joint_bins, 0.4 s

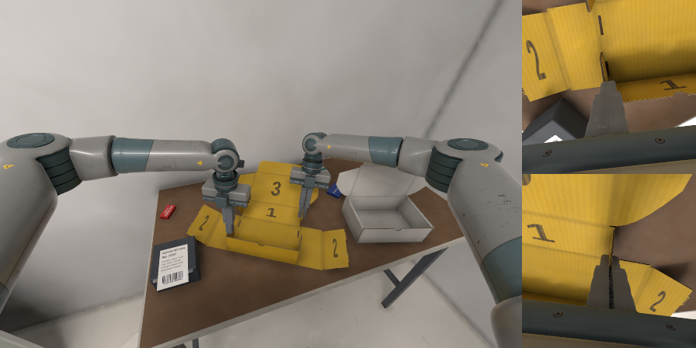R joints 88 33 -102 80 -72 84 -120, 624 -196 49, -29 13 -95, -28 -96 -4, 2. L joints 92 22 -100 102 -85 83 -118, 553 59 84, -10 3 -100, -29 -96 0, 0. Torso joints 727. Base. Camera 143 -8 616, 79 -6 -61, -8 -100 0

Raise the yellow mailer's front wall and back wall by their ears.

142 140 113 192 67 100 190 0 128 128 128 128 128 128 128 0 128 128 128 128
